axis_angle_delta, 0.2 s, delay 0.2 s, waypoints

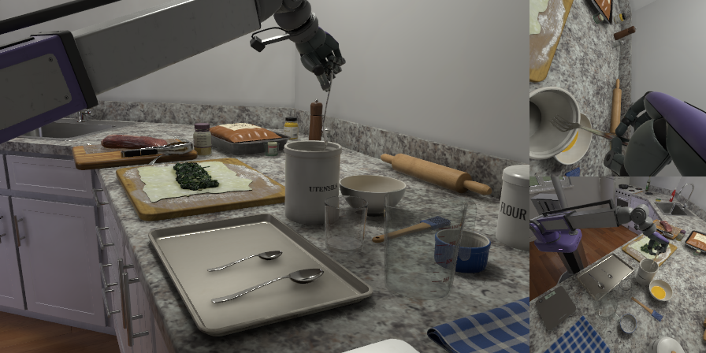R 419 805 279, 51 5 -86, -15 99 -3, 0, tips 19 37 105, 20 56 104, 7 33 73, -8 29 66, -17 31 59. Camera 652 -182 366, -35 90 -26, 93 36 0

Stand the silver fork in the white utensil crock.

position: 0.9 -0.1 -8.0; rotation: 0.06 -0.83 0.55 2.9; gripper: 0.0; thumb: 0.1 0.4 -0.2; index: 0.1 -0.5 -0.3; middle: 0.0 -0.1 0.1; ring: 0.0 0.0 -0.1; little: 0.1 0.0 0.1
